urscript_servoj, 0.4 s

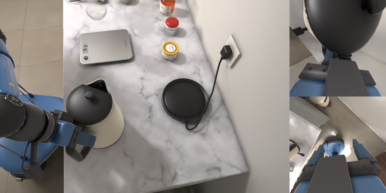R joints 0 49 65 0 -114 0, 684 -215 1143, 0 0 -100, 0 -100 0, 94. L joints -20 34 80 -24 -99 120, 667 97 1098, 35 30 -89, 88 23 42, 29. Torso joints 817. Camera 861 63 1645, -23 38 -90, 82 57 3
servoj([-0.0001, 0.8539, 1.1410, -0.0005, -1.9950, -0.0012]) # right
rq_move(0) # right
servoj([-0.3510, 0.5989, 1.3897, -0.4195, -1.7271, 2.1016]) # left
rq_move(177) # left
set_torso([0.817])

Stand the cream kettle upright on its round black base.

servoj([0.0002, 0.8483, 1.1535, -0.0003, -2.0005, -0.0014]) # right
servoj([-0.3480, 0.5988, 1.3976, -0.4370, -1.7336, 2.0679]) # left
rq_move(217) # left
